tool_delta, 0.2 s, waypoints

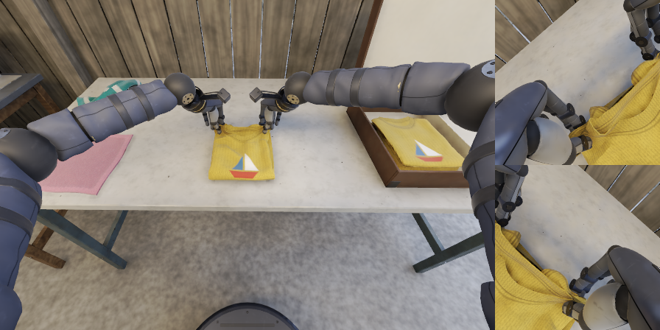R 57 439 553, -13 99 -2, -26 -1 97, 4, tips 17 34 125, 22 53 127, 8 53 127, -13 47 122, -28 49 109. L -93 438 551, 13 99 -2, -26 2 -97, 2, tips 17 -35 125, 22 -52 126, 8 -52 127, -12 -48 122, -28 -49 109. Base. Head 0 49. Camera 485, 0 75 66, 100 0 0

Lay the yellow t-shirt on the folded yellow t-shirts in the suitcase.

R504497480494499500496t504542477i496474487m496485492r500501500l500500500 L503503479504499501498t504457477i496527486m497515492r500499500l500500500 B500500500
